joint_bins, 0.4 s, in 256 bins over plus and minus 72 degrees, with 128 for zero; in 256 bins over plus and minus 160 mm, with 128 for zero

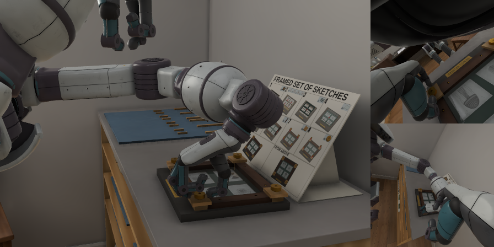R joints 140 98 -44 120 132 -103 -4, 342 -445 383, 0 0 -100, 71 71 0, 16, tips 24 32 133, 26 84 135, 8 55 93. L joints 130 -18 -92 66 130 -104 -110, 523 -345 45, -1 1 -100, 95 -30 -2, 17, tips 24 -32 133, 25 -84 135, 9 -54 92. Torso joints 282. Base. Camera 167 -1109 427, 38 90 -24, 92 -39 0

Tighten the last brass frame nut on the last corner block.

128 128 128 128 128 128 128 35 128 128 128 128 128 128 128 128 128 131 148 125 152 131 179 191 36 128 128 128 128 128 128 128 127 129 127 128 128 128
